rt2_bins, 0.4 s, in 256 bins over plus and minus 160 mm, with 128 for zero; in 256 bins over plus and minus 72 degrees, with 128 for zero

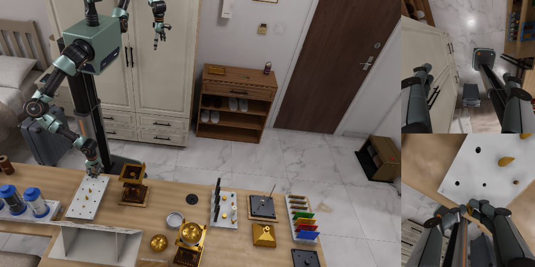R 198 -456 57, 0 0 -100, -67 -74 0, 4, tips 0 -11 146, 12 9 147, -12 11 147. L 313 326 581, 0 0 -100, 0 -100 0, 126, tips 0 75 145, 12 -74 147, -12 -74 147. Base. Camera 938 -1327 1377, -12 73 -67, 97 24 9

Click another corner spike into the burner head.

0 165 130 166 128 128 128 255 128 128 128 128 128 128 128 128 128 128 128 128 128 128 128 0 128 128 128 128 128 128 128 128 128 128 128 128
